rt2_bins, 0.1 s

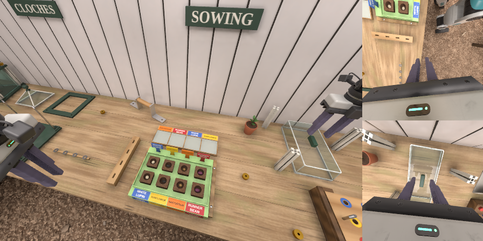R 510 -555 115, 0 0 -100, -25 -97 0, 49. L 300 330 195, 0 0 -100, -100 -3 0, 18. Base. Head 0 46. Camera 150 0 559, 69 0 -72, 0 -100 0

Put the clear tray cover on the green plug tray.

0 127 128 126 128 128 127 157 128 128 128 128 128 128 219 128 128 128 128 128
